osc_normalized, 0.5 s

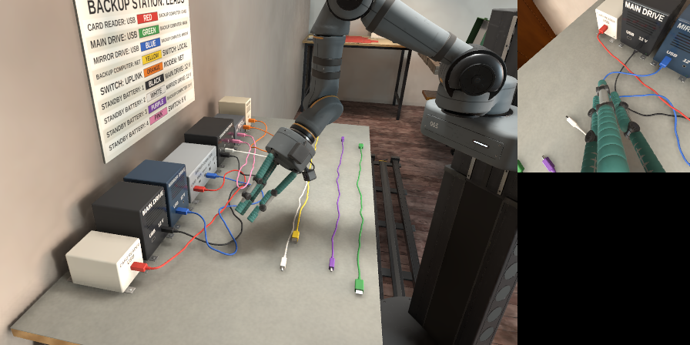R 643 -48 98, 72 19 -67, 55 -75 38, 24. Base. Camera 900 618 552, -35 -82 -45, -92 39 1

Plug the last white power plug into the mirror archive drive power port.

[-0.170, 0.257, -0.028, -0.003, 0.000, 0.577, 0.62, 0.000, 0.000, 0.000]
